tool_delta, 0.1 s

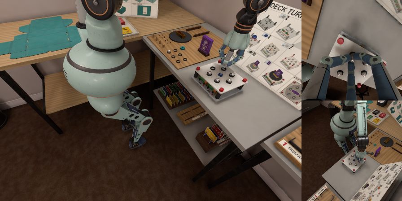R 345 394 548, 0 100 -1, 46 -1 -89, 11, tips 0 -11 144, 13 5 145, -13 5 145. Base. Camera 1278, 1 77 64, 100 -2 0

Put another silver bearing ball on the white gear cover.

R501500503500500500489t500503499i490498495m510497496 B500500500
